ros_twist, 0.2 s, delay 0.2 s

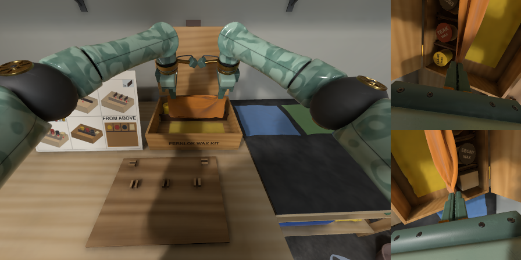R 727 -103 168, 32 0 -95, 95 2 32, 2. L 726 90 169, 32 0 -95, -95 -1 -32, 2. Base. Head 0 42. Camera 215 0 438, 74 0 -67, 0 -100 0

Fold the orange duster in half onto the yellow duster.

right_twist: {linear: {x: 0.016, y: -0.001, z: -0.027}, angular: {x: 0.00, y: 0.00, z: 0.00}}
right_gripper: {position: 0.000}
left_twist: {linear: {x: 0.018, y: -0.003, z: -0.026}, angular: {x: 0.00, y: 0.00, z: 0.00}}
left_gripper: {position: 0.000}
cmd_vel: {linear: {x: 0.000, y: 0.000}, angular: {z: 0.00}}
head: {pan: 0.00, tilt: 0.00}
